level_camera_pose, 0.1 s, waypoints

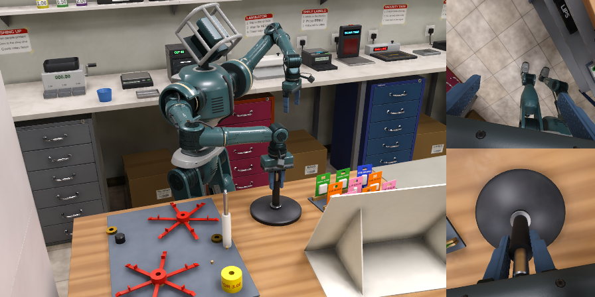R 170 789 1365, -1 100 1, -97 0 -25, 27. L 295 662 1869, 0 100 0, -53 0 -85, 110. Base. Camera 907, -1 42 91, 100 3 0
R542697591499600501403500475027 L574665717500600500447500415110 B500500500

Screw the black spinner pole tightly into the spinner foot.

R543697592499600500401499483000 L574666717
